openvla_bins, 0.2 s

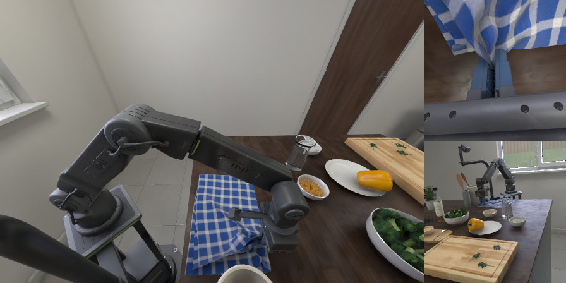R 153 266 389, 0 80 59, 0 -59 80, 6. Camera 492, 0 -81 -59

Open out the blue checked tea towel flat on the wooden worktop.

128 126 127 128 128 128 19
